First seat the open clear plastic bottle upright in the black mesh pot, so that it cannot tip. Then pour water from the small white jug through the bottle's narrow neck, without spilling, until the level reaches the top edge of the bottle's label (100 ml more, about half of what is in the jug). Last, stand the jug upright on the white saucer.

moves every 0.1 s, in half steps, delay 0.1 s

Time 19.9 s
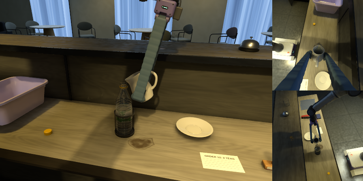C523 R505569413479598504521500598073e491403327

R501486498497500482500
R501488498497500485500
R502488497496500486500
R502488497497500489500
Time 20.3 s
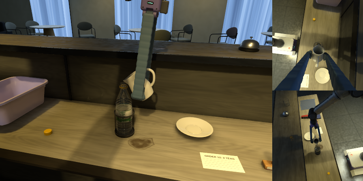C523 R506567413492600502522500598073e483400327

R501490498498500492500
R501490498500500493500
R499490497499500495500
R499490497499500495500
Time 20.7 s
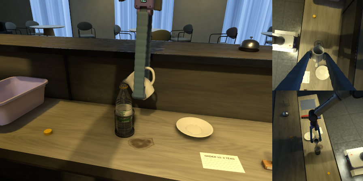C523 R506566413499600500522500598073e480399328

R503492499499498495500
R501492498499500495500
R499490497500500493500
R499490497
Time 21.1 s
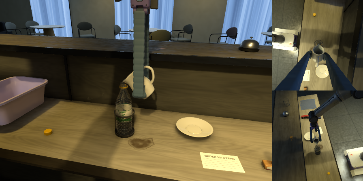C523 R506566413503600499521500598073e477399328

R501490498499500495500
R502492497499500495500
R501492498499500495500
R499490497500500493500
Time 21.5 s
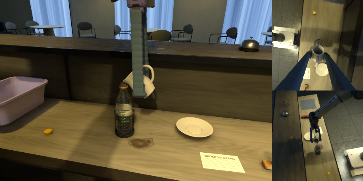C523 R507565413507600498521500598073e475398328

R501490498
R499492497499500495500
R500490496499500495500
R499490497499500495500
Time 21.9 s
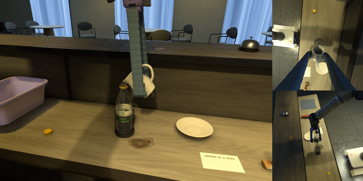C523 R507565413511599497521500598073e473398329

R499490497500500496500
R501492498500500496500
R501492498499500495500
hold
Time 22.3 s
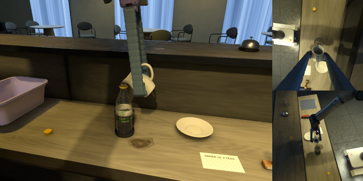C523 R507564413515599497521500598073e471398329

R499492497499500495500
R499490497
R499490497500500496500
R501492498500500496500
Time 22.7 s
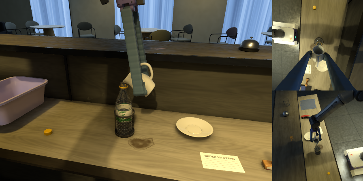C523 R507563413518598496521500598073e469398330

R501492498499500495500
R499490497
R499490497499500497500
R499492497499500497500
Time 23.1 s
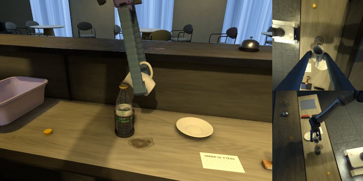C523 R507563413522598495521500598073e468398330

R499492497500500496500
R498492499499500495500
R498490499499500495500
hold
